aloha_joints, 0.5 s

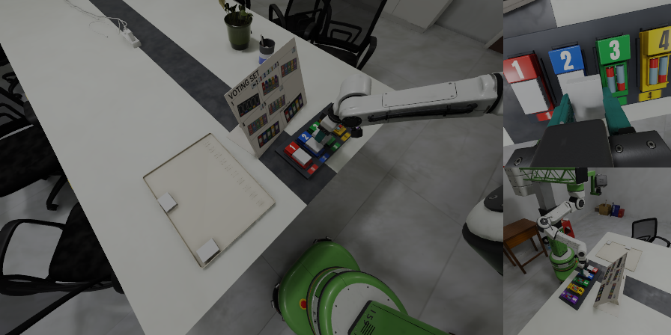R joints 101 84 -130 120 56 -58 31, 596 -330 99, 6 -6 -100, 1 -100 6, 45. Torso joints 509. Base. Head -42 65. Camera 487 154 657, 31 -28 -91, -67 -74 0
[1.756, 1.467, -2.268, 2.088, 0.981, -1.019, 0.546, 0.48, 0.509, 0.000, 0.000, 0.000, -0.733, 1.136]

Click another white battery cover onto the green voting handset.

[1.745, 1.445, -2.268, 1.906, 1.045, -0.940, 0.391, 0.35, 0.509, 0.000, 0.000, 0.000, -0.733, 1.134]
